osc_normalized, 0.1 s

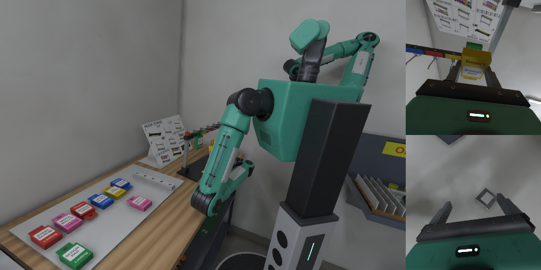R 362 -286 551, 25 -78 -58, 25 63 -74, 110. L 352 246 176, 71 68 18, -68 73 -2, 55. Base. Camera -608 605 608, 91 -27 -31, -25 -96 9

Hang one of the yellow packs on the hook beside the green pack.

[0.000, 0.000, 0.000, 0.000, 0.000, 0.000, -1.00, 0.117, -0.048, 0.058, 0.062, -0.054, -0.012, 0.06, 0.000, 0.000, 0.000]
